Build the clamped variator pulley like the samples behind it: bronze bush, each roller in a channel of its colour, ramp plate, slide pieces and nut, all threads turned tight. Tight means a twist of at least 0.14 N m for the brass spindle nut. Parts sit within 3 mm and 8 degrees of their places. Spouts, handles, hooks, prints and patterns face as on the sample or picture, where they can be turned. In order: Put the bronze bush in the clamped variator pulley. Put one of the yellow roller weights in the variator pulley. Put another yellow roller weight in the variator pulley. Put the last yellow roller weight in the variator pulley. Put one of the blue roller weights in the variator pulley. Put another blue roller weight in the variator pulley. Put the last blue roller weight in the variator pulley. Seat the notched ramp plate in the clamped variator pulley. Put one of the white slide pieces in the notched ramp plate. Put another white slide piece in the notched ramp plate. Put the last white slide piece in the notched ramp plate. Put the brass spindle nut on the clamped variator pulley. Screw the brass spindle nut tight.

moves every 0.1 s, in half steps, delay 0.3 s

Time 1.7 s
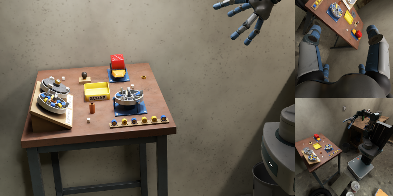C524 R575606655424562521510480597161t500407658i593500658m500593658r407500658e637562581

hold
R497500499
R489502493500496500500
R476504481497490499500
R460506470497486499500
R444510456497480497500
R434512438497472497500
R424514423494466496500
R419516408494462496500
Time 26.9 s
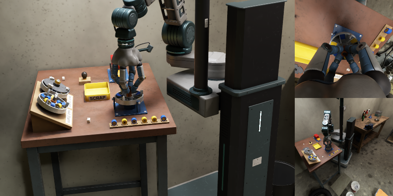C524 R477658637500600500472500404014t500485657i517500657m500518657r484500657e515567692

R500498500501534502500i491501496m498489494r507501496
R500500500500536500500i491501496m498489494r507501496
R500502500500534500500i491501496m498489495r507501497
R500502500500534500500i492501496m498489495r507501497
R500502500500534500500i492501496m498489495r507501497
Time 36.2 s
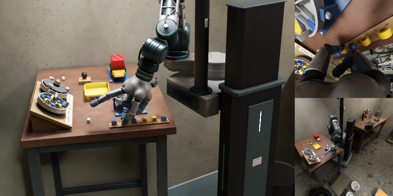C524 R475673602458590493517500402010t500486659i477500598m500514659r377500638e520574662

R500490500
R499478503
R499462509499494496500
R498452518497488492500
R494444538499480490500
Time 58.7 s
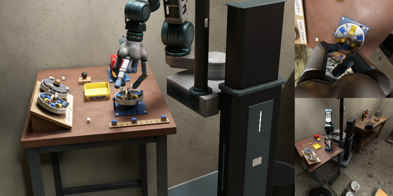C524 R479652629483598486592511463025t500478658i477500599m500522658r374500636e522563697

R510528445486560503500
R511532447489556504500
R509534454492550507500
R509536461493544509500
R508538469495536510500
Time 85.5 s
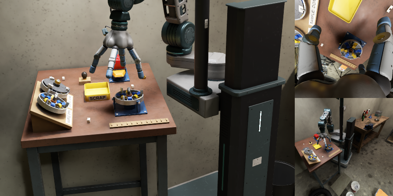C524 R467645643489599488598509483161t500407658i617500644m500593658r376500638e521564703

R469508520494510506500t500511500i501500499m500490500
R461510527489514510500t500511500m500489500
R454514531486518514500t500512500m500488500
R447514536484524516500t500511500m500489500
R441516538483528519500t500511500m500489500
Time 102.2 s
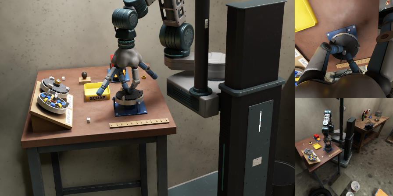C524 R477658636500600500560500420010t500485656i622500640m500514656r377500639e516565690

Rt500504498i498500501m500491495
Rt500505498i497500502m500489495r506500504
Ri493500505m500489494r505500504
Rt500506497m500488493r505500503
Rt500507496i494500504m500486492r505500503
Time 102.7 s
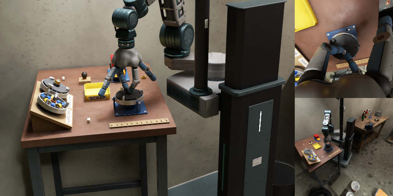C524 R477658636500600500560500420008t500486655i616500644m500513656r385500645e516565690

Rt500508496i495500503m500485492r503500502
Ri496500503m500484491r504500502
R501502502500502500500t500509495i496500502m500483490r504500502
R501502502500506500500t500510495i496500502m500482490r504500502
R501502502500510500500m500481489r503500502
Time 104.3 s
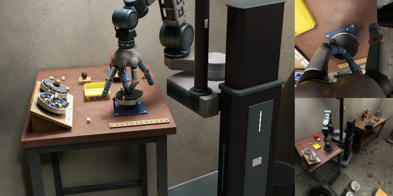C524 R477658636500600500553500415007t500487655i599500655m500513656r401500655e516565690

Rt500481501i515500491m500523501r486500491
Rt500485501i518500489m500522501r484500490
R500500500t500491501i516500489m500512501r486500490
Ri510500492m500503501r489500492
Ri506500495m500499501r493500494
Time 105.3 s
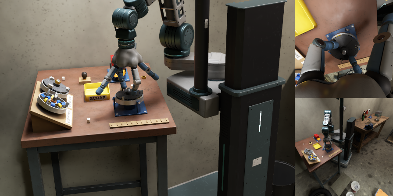C524 R477658636500600500553500415051t500466657i623500639m500535658r377500639e516565690

R472460480488528508500
R468468475486532509500
R469474477486528507500
R474480482489520504500
R481486488492512503500
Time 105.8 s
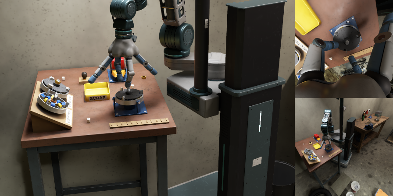C524 R472648632494600493536495407050t500466657i624500638m500535658r376500638e518564693

R488492491496506501500
hold
hold
hold
R506504504t500504500m500494500
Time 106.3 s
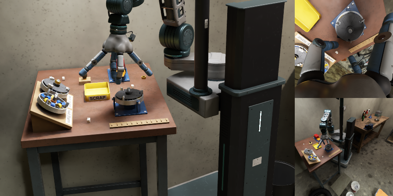C524 R467645629491599487526490404050t500466657i624500638m500535658r376500638e517564692

R514508510504500499500
R522516515507500495500t500505500
R528522520510500492500t500502499m500496498
R531528523512500492500t500507498i498500502m500489496r502500502
R531530521512500492500t500502500i500500499m500496499r501500500
R525532517510500492500t500504499i498500502m500493498r502500502
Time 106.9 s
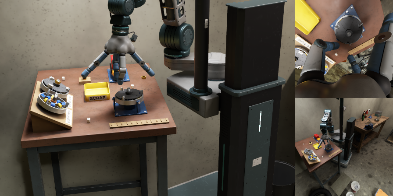C524 R470646631492599490526492404041t500470657i624500638m500530658r376500638e518564693

R517530513508500493500t500497501i501500499m500505502r499500499
R509528507
R503524503m500506502
R500518500t500499501
R500510500
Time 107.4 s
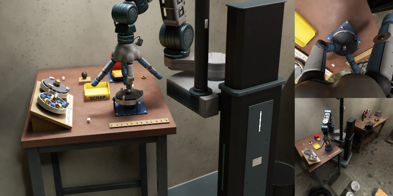C524 R477655636499600499525499403029t500474656i623500639m500523655r377500640e517564691

R500504500
hold
hold
Rt500505500m500496500
hold
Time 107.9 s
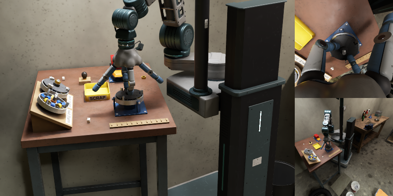C524 R477659636500600500525500403038t500471658i624500638m500528657r376500638e516565690

Rt500506500m500496500
Rt500506500m500496500
Rt500506500m500496500
Rt500506500m500496500
Rt500501499m500495500
Rt500500499m500495500
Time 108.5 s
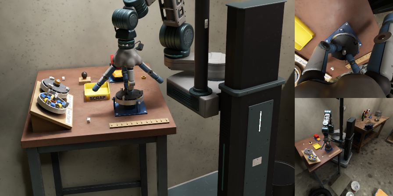C524 R477659636500600500525500403024t500480658i624500638m500523657r376500638e516565690

Rt500505498m500496498
Rt500508497i498500501m500494496r502500501
Ri497500503r503500502
Rt500505498i496500504m500495497r504500504
Rt500503499i494500505m500496498r504500504
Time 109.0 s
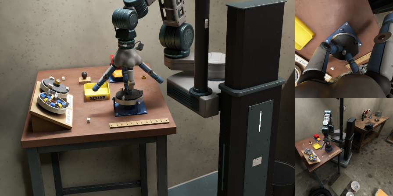C524 R477659636500600500525500403017t500483657i624500638m500519657r376500639e516565690

Rt500503499i496500503m500495498r505500504
Rt500504499i497500502m500494498
Rt500504498i496500503m500493497r503500502
Rt500505497i494500505m500492496r506500504
Rt500506497i493500505m500491495r506500504
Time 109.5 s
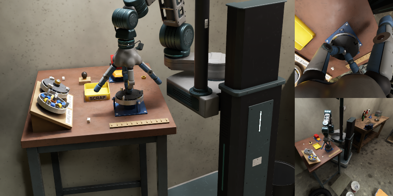C524 R477658636500600500525500403008t500488655i617500644m500515655r383500644e516565690

Rt500507497i496500503m500490495r506500504
Rt500508496i499500500m500489494r505500503
Ri499500501m500488494r504500503
R502502499500498500500t500509495i497500502m500486492r504500503
R502502499500494500500
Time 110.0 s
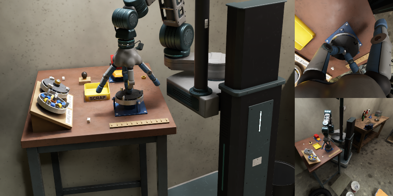C524 R477658636500600500525500403008t500488655i610500649m500515655r390500649e516565690

R501502497500492500500t500511494i499500500m500484491r504500502
R499502498500492500500i499500501m500483490
R499502498500494500500t500512493i497500502m500482489r503500502
Rt500513493i496500502m500481489r504500502
R502502499t500513492i499500500m500480488r504500502
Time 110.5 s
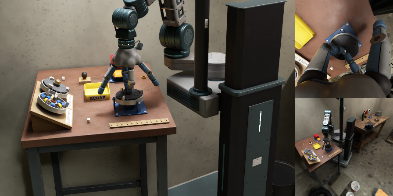C524 R477658636500600500530500405008t500488655i608500650m500514655r396500653e516565690

Rt500514492i499500501
Ri496500502r503500501
Rt500510494i497500501m500483490r499500500
Rt500498499i507500495m500497497r489500494
Rt500483502i514500491m500514502r480500487
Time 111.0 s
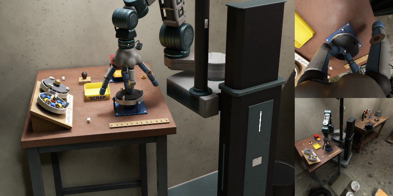C524 R477658637500600500531500405008t500488655i605500653m500514655r401500655e516565690

Rt500483502i517500488m500520503r481500486
Rt500478503i514500489m500521504r486500490
Rt500489501i509500492m500511502r492500494
Rt500495500r495500496
hold
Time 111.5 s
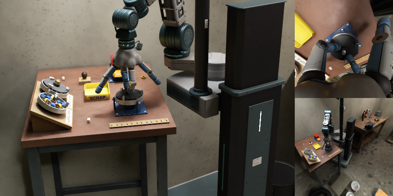C524 R477659636500600500531500405042t500470657i619500642m500531657r381500642e516565690

R500496500t500501500
R500488500
R497476497498502501500
R492464494496508501500
R483458489493518505500
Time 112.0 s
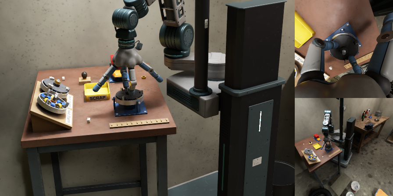C524 R477658636500600500531500405050t500465657i624500638m500534658r376500638e517565690

R472460480488528508500
R468468475486532509500
R469474477486528507500
R474480482489520504500
R481486488492512503500
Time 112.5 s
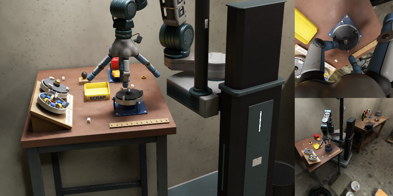C524 R472648632494600492513493401050t500465657i624500638m500534658r376500638e518564693

R489494493496506501500
R497496497
hold
hold
hold
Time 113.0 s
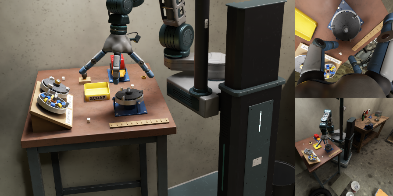C524 R467645629491599487502487401050t500465657i624500638m500534658r376500638e517564692

Rt500497501i499500501m500503501r501500501
R500500500t500483504i492500507m500517504r508500507
Rt500463505i481500514m500538505r519500514
Rt500451500i474500517m500549500r526500517
Rt500462496i477500513m500542496r523500513
Rt500477495m500526494
hold
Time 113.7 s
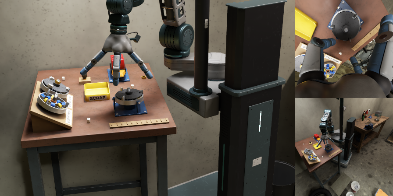C524 R467645629491599487502487401084t500447662i616500644m500550662r383500644e517564692

Rm500505498
hold
R500500500t500512500i487500501m500488500r513500501
R499502498i487500500m500488500r513500500
R497502499500502500500t500510499i489500500m500489500r511500500
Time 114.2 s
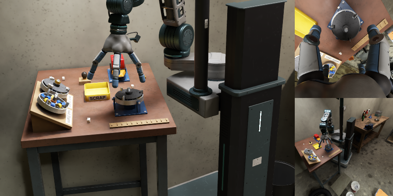C524 R467645629491599487502487401161t500406658i594500657m500593658r406500657e517564692

R497502497t500509499i490500499m500490499r509500499
R495502498500502500500t500511500i489500500m500489500r510500500
R495504498500502500500t500512500i489500500m500489500r511500500
R494506496500504500500t500512500i488500500m500489500r511500500
R491508493498508501500t500511500i489500500m500489500r511500500
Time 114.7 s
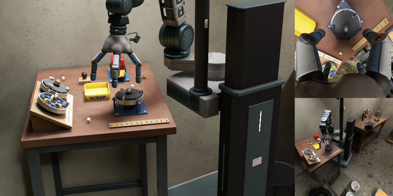C524 R467645628491599487501487401139t500421658i579500658m500579658r420500658e517564692

R488508489498510501500t500511500i489500500m500489500r511500500
R486510490498510501500t500512500i489500500m500489500r511500500
R483512487497512499500t500512500i488500500m500488500r511500500
R479514484497516499500t500512500i488500500m500488500r511500500
R477516483497520499500t500512500i488500500m500488500r512500500
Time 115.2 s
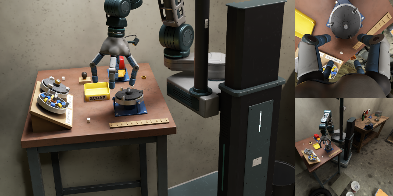C524 R464647627490599487495487401100t500441658i561500658m500561658r438500658e515565689

R474520482497524497500t500513500i488500500m500488500r512500500
R472520480499526496500t500513500i487500500m500487500r513500500
R471522478501528496500t500513500i487500500m500487500r513500500
R471522478500530494500t500513500i487500500m500487500r513500500
R471522478500532494500t500511500i487500500m500487500r514500500
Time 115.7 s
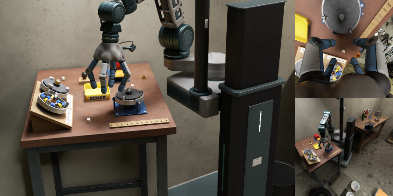C524 R459651623490599487480485403067t500459658i545500658m500545658r453500658e511567684

R469522477504532492500t500506499i488500499m500488499r514500499
R468522475506530492500t500503499i494500499m500494499r507500499
R470522477507526491500r503500499
R472520480508524493500t500504499i496500498m500495498r504500498
R476518481507520495500t500501500i498500500m500498500r503500500
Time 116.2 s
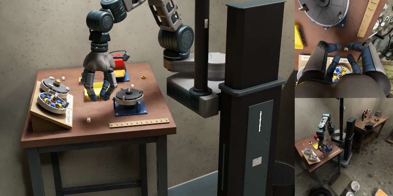C524 R451657617493599491452489413030t500477658i526500658m500526658r473500658e503572673

R479516484505514496500t500503499i494500498m500494498r506500498
R483512487505510496500t500499501i500500501m500500501r500500501
R486508490503508497500t500503499i496500498m500496498r504500498
R493506492t500498501i502500501m500502501r498500501
R497502499500502500500m500502501
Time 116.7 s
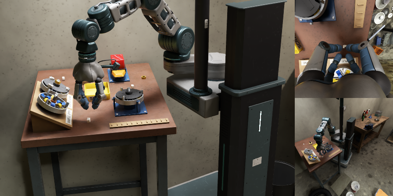C524 R443663611499600499434498425020t500480656i520500656m500520656r480500656e493580660

Ri502500502
Rr499500501
hold
R500502500
R500506500
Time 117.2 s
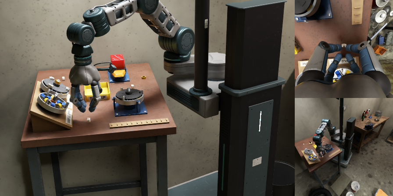C524 R442664610500600500432500427024t500479657i521500658m500521657r478500657e492582659

R500516500
R500526500
R500532500
R500532500
R500528500
R500524500
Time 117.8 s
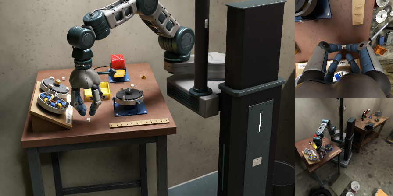C524 R442669610500600500432500427024t500479657i521500658m500521657r478500657e491583658

R500518500
R500512500
hold
hold
hold
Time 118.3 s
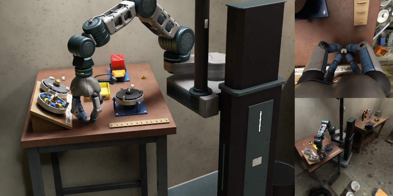C524 R441675610500600500432500427024t500479657i521500658m500521657r478500657e490585657

hold
Rt500505500i495500500m500496500r505500500
hold
Rt500505500i494500500m500496500r505500500
Rt500505500i494500500m500495500r505500500
Rt500503498i495500497m500496498r504500497
Rt500504497i493500496m500494496r507500496
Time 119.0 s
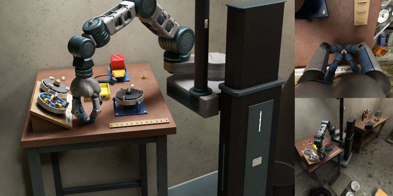C524 R441675610500600500432500427017t500483658i517500658m500518658r482500658e490585657

Ri494500496
Rm500494497r506500497
hold
hold
R501490502
R503478503499502503500
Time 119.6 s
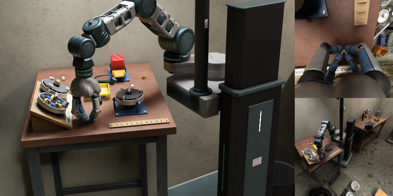C524 R441675610500600500432500427015t500484657i516500657m500518657r483500657e490585657

R514470514496510506500
R525466527491518510500
R536462542483528512500
R544462552479536514500
R547462555481542511500
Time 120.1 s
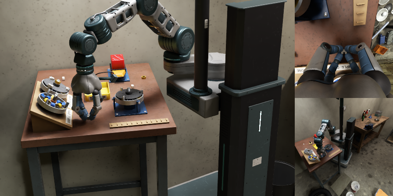C524 R443670612497600498429496430015t500484657i516500657m500518657r483500657e495579663

R547464555483546506500
R547468555490548497500
R547468555496550489500
R547470554503548484500
R544474552508544480500
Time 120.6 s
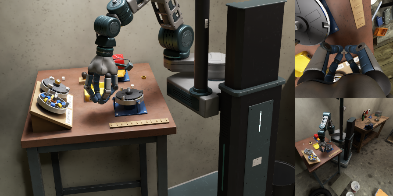C524 R455660625484598485410479463015t500484657i516500657m500518657r483500657e511566685

R541478549512538479500
R537484544512530481500t500502499i494501497r506501497
R532496535512522485500
R525506527509514488500
R512512515506508494500
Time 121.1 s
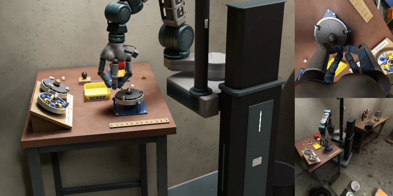C524 R467653639493600494400494502015t500484657i516500657m500518657r483500657e518563693

R505514507
R501510502
R500504500
hold
hold
